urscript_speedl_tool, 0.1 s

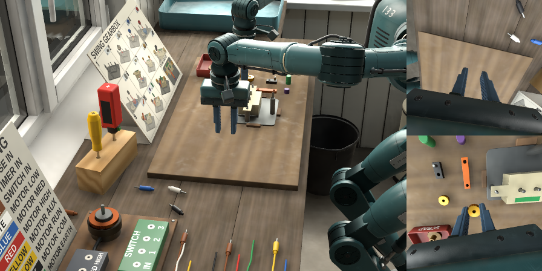R 101 891 1748, 0 100 -1, -3 -1 -100, 22. L 34 832 1346, 1 100 0, -98 1 19, 27. Base. Camera 973, -1 54 84, 100 2 0

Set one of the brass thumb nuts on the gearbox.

speedl(in_tool([0.017, 0.050, -0.033, 0.00, 0.01, -0.69]), a=5) # right
rq_move(254) # right
speedl(in_tool([0.000, 0.000, 0.000, 0.00, 0.00, 0.00]), a=5) # left
rq_move(193) # left
set_base([0.000, 0.000, 0.00])
